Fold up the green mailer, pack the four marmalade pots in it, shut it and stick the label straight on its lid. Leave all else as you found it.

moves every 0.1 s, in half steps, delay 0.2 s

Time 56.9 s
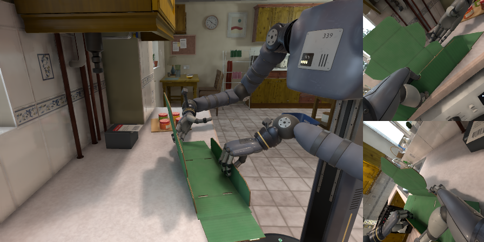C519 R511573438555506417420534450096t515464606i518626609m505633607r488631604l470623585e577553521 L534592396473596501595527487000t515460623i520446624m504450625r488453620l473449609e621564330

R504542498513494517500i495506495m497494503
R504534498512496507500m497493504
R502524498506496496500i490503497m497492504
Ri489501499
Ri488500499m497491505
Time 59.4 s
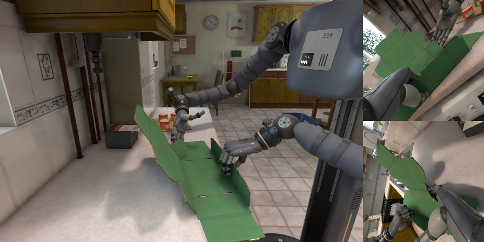C519 R507571437561502421437561452096t515464606i521631606m505630609r487631604l469624585e565548521 L534592396473596501595527487000t515460623i520446624m504450625r488453620l473449609e621564330

R508518500503498520500m499500500
R514526503504494532500
R514530503504494536500i499498502
R512530503504494536500i499497502m500500499
R510530503506494536500
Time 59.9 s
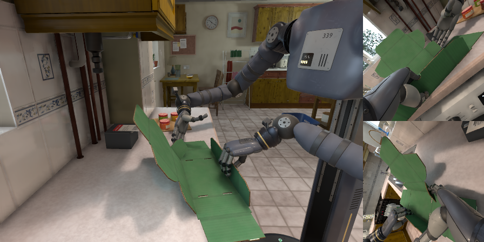C519 R510575437562515423428550452096t515464606i522631606m504630609r487631604l469624585e570549523 L534592396473596501595527487000t515460623i520446624m504450625r488453620l473449609e621564330

R508530502506494536500
R506530502504494534500i499497502
R504526502504494534500
R504524504506494536500
R502524504506494536500i499498502
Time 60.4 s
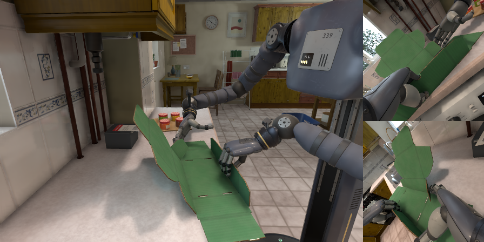C519 R513584438556539427417524450096t515464606i521630606m504630608r487631604l469624585e576550524 L534592396473596501595527487000t515460623i520446624m504450625r488453620l473449609e621564330

R500524504504494534500
R498522504504494534500
R498522504506494536500i501497502
R496518500504500528500
R499510490503512512500
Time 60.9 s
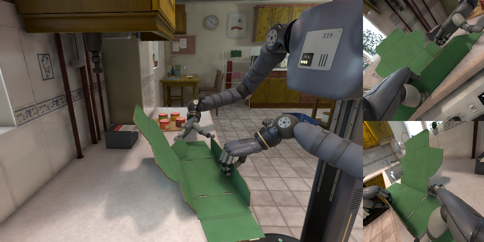C519 R514590439542560432416497446096t515464606i520630607m504630608r487631604l469624585e582552524 L534592396473596501595527487000t515460623i520446624m504450625r488453620l473449609e621564330

R499504484502520502500i502498502
R501502482500522498500
R501502482500522496500
R499500482500522498500
R499500484500518498500e512500503
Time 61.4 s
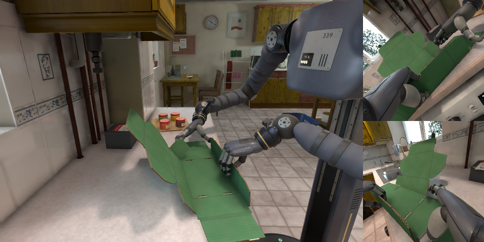C519 R514591436526565429410490458096t515464606i521629608m504630608r487631604l469624585e589553525 L534592396473596501595527487000t515460623i520446624m504450625r488453620l473449609e621564330

hold
Rt501500500
Ri501499500
hold
R492502498502500500500i500491507m500493507r500492507l502493508
R488502497i500489509m500488510r500488510l502490510
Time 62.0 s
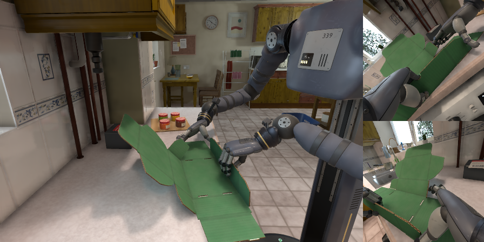C519 R515591433519565426406491468096t514464606i521629608m504630608r487631604l469624585e591553525 L534592396473596501595527487000t515460623i520446624m504450625r488453620l473449609e621564330

R484502497504500502500i500489509m500489509r500488510l502495505
R482502497504500502500t501505504i500500499m500502497r500498502
R482500497504500502500l500503498
R482500497504502502500t501509507i500499500m500502498r500499500l500498502
R482498497504502502500
